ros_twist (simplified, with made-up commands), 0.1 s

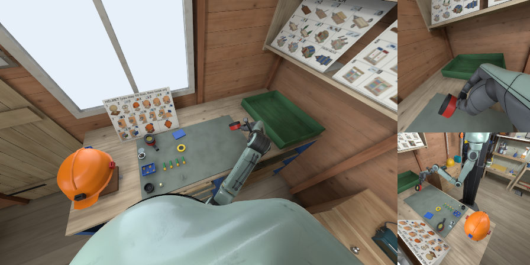R 347 -563 190, 71 -11 -70, -16 -99 0, 3, tips 21 39 149, 22 69 150, 8 53 81, -13 50 72. Base. Head -36 52. Camera 91 -45 780, 50 -36 -78, -59 -81 0

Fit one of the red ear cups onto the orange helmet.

twist: {linear: {x: 0.062, y: 0.185, z: 0.033}, angular: {x: 0.00, y: 0.02, z: 0.75}}
gripper: {position: 0.000}
thumb: {thumb_x: 0.000, thumb_y: 0.000, thumb_z: 0.000}
index: {index_x: 0.000, index_y: 0.000, index_z: 0.000}
middle: {middle_x: 0.000, middle_y: 0.000, middle_z: 0.000}
ring: {ring_x: 0.000, ring_y: 0.000, ring_z: 0.000}
cmd_vel: {linear: {x: 0.000, y: 0.000}, angular: {z: 0.00}}
head: {pan: 0.00, tilt: 0.00}
